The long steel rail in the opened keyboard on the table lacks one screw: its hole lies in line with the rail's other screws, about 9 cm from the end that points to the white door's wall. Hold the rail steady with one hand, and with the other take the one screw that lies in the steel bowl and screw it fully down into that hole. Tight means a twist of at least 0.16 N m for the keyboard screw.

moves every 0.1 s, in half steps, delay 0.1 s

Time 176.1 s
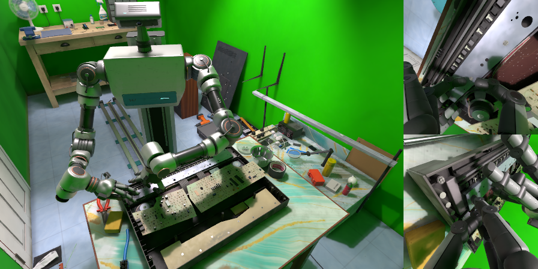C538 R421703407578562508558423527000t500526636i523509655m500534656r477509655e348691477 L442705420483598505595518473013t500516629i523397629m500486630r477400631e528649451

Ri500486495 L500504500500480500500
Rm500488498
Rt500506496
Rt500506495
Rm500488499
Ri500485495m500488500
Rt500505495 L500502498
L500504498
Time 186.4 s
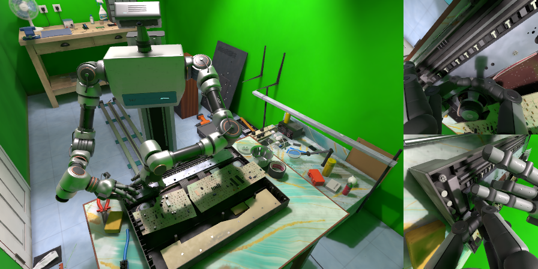C538 R421703407578562508558424527000t500527636i523509656m500534655r477509655e348691477 L442705420488599502597512481000t500510629i523401632m500493631r477401632e526648450

Rt500505495
Rm500487500
hold
Rt500505495
Ri500487496m500488499
hold
hold
Ri500487495
Ri500486495m500488499
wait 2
Rt500506496i500485495
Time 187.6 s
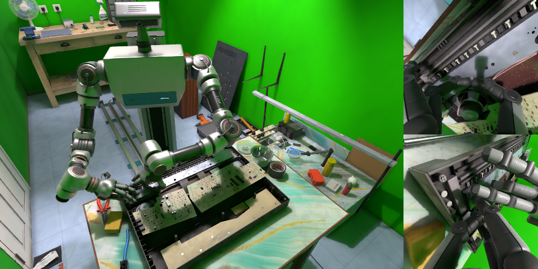C538 R421703407578562508558424527000t500526636i523509655m500534656r477509655e348691477 L442705420488599502597512481000t500510629i523404634m500493631r477400632e526648450

hold
Ri500484495
Rt500505496
Rt500505495i500484495
L500500498500520500500
Rt500505494m500488500 L500500498500556500500
L500502498500578500500
L500502498500586500500
L500500498500588500500
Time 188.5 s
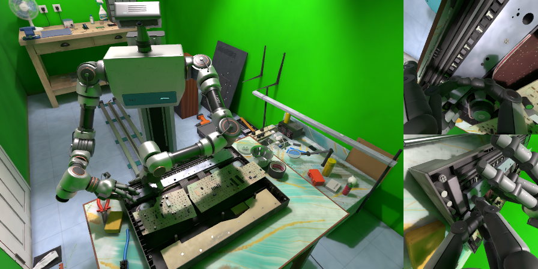C538 R421703407578562508558423527000t500526636i523509655m500534656r477509655e348691477 L442705420490599507581512442000t500510629i523404634m500493631r477400632e524645447

Rt500506495m500486498 L500500498500588500500
L500502498500588500500
Rt500507495i500483495m500489499 L502500499500588500500
Rt500505496m500489499 L503500497500586500500
Rt500506495 L503500497500586500500
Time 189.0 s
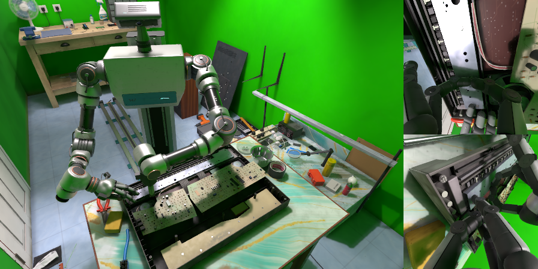C538 R421703407578562507558424527000t500526636i523510655m500533656r477509655e348691477 L442705421497599512519512403000t500509629i523404634m500493631r477400632e520641444

L503500497500588500500
L503500495498588500500
L501500494498586500500r500501501
L501500494500586500500
L501500494500588500500
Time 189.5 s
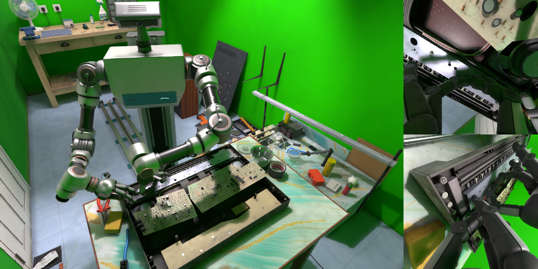C538 R421703407578562507558424527000t500526636i523509656m500533656r477509655e348691477 L442705421508599509435512425000t500509629i523404634m500494631r477401632e516636441

L500502494500588500500
L500502494500568500500
Rm500489500 L500500494500534500500
Rt500506494
hold
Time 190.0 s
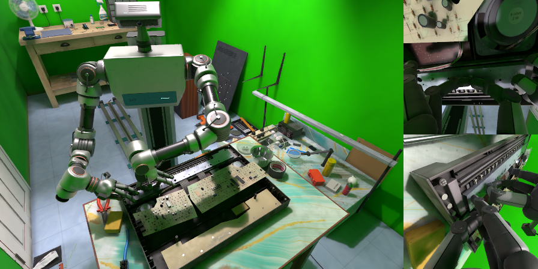C538 R421703407578562507558424527000t500526636i523508655m500534656r477509655e348691476 L443706421511599504405512471000t500509628i523404634m500494631r477401633e515633440

hold
Rt500506495i500485495 Lt500499499m500505497
Lt500502500i500497498m500499499r500498498
Lt500506501i500495496m500494500r500497497
Rt500507494i500486495m500488499 Lt500507501i500495496m500492500r500496496
Rt500505496 L499500496i500496497m500492500
Lt500504500r500497498
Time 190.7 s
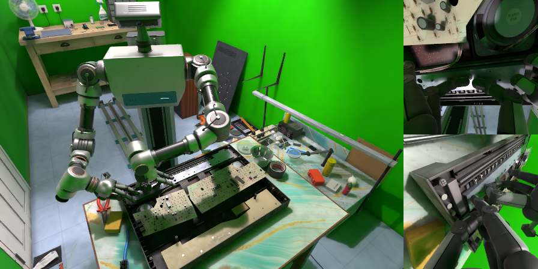C538 R421703406578562507558423527000t500526636i523508655m500534656r477509655e348691476 L443706420511599504405512471005t500513629i523400631m500489631r477401633e515633440

Lm500498500
Rt500505496i500486496m500489498 Lr500496496
Lr500498498
Ri500486496m500489499
hold
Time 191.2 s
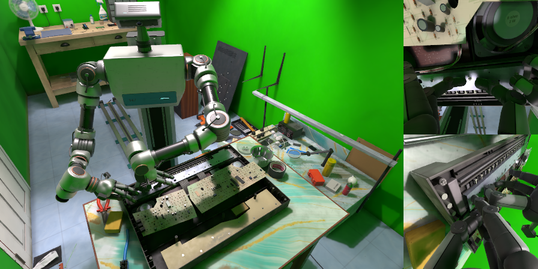C538 R421703407578562507558423527000t500526636i523509655m500533655r477509655e348691477 L442705420511599504405512471014t500516629i523397629m500485631r477398629e515633440

hold
Rt500505496i500486495 L503498497500458500500
R502512500m500488500 L503494495500416500500
Rt500505495 L503494495500400500500
Rt500505494m500487500 L502494492500398500500
R501512502t500505495m500488500 L500498498502398499500
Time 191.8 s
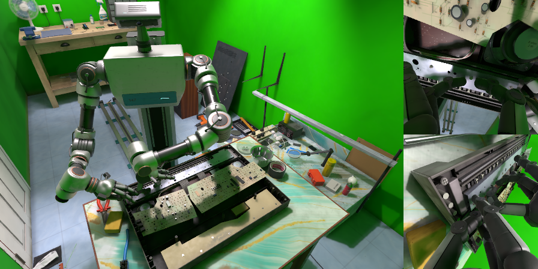C538 R421703407578562508558423527000t500525636i523509655m500534656r477509655e348691477 L443704420507599509437511423013t500516629i523397629m500485631r477398629e517636442

Rm500489499 L500500498502400499500
R502512500 L500500498500400500500
R502512500m500489499 L502502499500400500500
Rt500506495i500484495 L500500498500400500500
Rt500507494 L500500500500400500500
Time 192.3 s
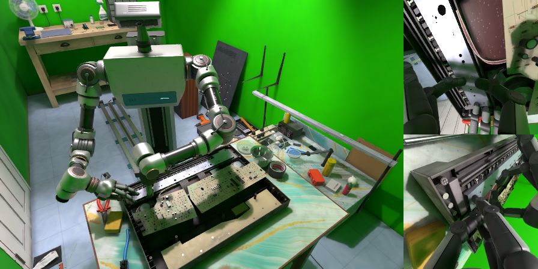C538 R421703407578562508558423527000t500525636i523510655m500533656r477509655e348691477 L443704420497599511527512404014t500516629i523397629m500485631r477398629e522641445

Rt500507495i500483495 L500502500500400500500
Rm500489499 L502504499500400500500
L500506498500400500500
Rt500509492 L500506500500408502500
Rt500506495i500482495 L500506500500442500500
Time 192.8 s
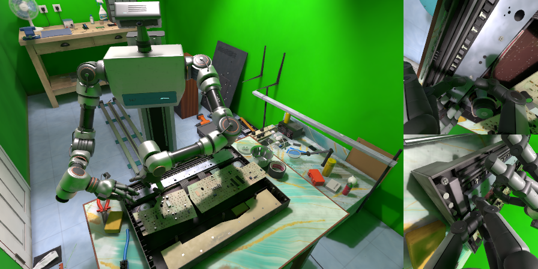C538 R421703407578562508558423527000t500525636i523510656m500534656r477509655e348691477 L443704419489599505590512457014t500516629i523397629m500485631r477398629e526645448

Rm500488498 L500504498
L500502498502498500500
Ri500483495 L500502498
Ri500484495
Rm500488499
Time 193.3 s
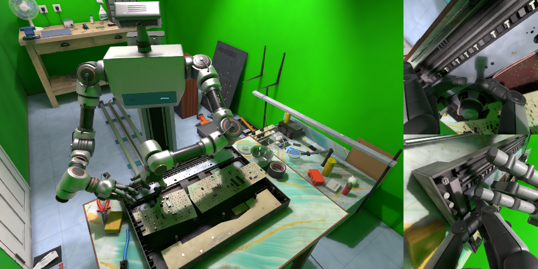C538 R421703407578562508558423527000t500526636i523511656m500533655r477509655e347691477 L443705419488599502598512481014t500516629i523397629m500485631r477398629e527647449

Rm500488500
Rt500505495i500482494 L502500500
L503500503
Ri500481494
Ri500481494m500488499
Rt500506495
